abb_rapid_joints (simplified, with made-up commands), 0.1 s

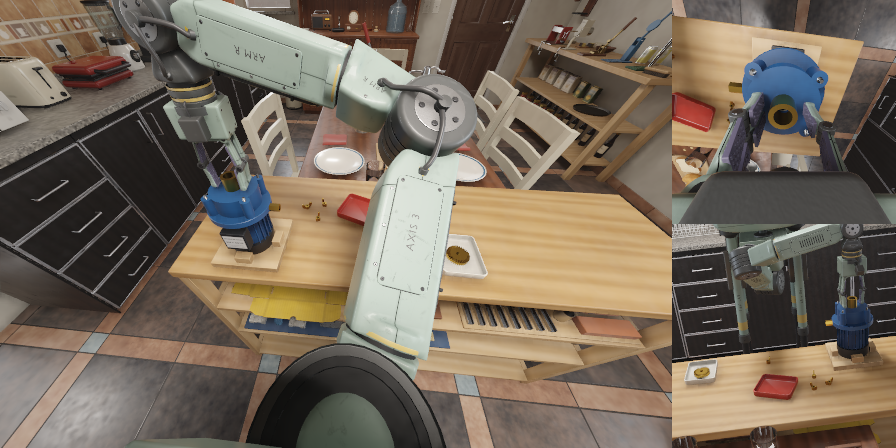R joints 21 119 -72 95 -59 103 77, 601 261 217, 0 0 -100, -10 100 0, 50. Torso joints 601. Base. Head 5 47. Camera 236 7 490, 68 6 -73, 9 -100 0
MoveAbsJ [20.6,118.7,-71.8,95.1,-58.9,103.5,77.2], v10, fine, tool0;
g_MoveTo 50.0;
Set_torso [600.8];
Set_base [0.0,0.0,0.0];
Set_head [5.0,46.8];

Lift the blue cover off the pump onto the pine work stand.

MoveAbsJ [20.4,118.5,-71.9,94.7,-58.7,103.7,77.0], v20, fine, tool0;
g_MoveTo 9.9;
